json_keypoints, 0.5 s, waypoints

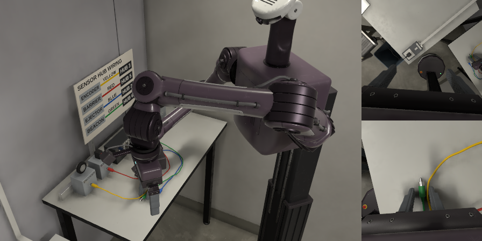R 452 -225 18, 28 19 -94, 57 -82 0, 31. L 527 227 500, 0 0 -100, 0 -100 0, 110. Base. Camera 652 844 1146, -26 -78 -57, -95 32 0
{"right": {"points": [419.0, -248.0, 131.2, 437.9, -203.9, 18.4, 466.8, -245.3, 18.3]}, "left": {"points": [527.5, 227.4, 619.8, 527.3, 162.4, 499.8, 527.3, 292.4, 499.8]}, "base": [0.0, 0.0, 0.000]}

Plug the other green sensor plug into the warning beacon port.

{"right": {"points": [419.1, -247.8, 131.3, 446.8, -216.3, 18.4, 458.2, -232.7, 18.4]}, "left": {"points": [527.4, 227.6, 619.9, 527.3, 162.5, 499.9, 527.3, 292.5, 499.9]}}
